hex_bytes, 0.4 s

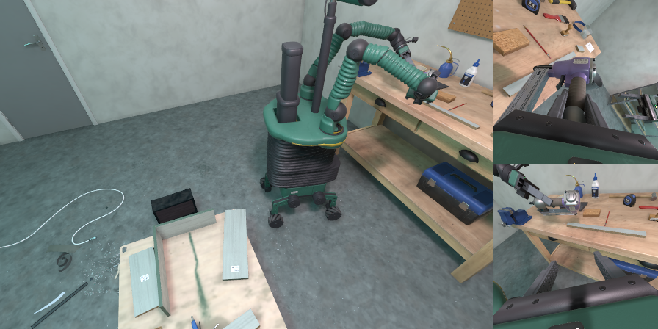R 822 611 1103, 46 57 68, 83 -1 -56, 79. L 938 593 1384, 32 56 -77, -55 -55 -63, 35. Base. Camera 1466, -3 68 74, 100 5 0

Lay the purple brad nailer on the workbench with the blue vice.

7F780A7FA80080080049080480780C800800800FF4AE146FB05
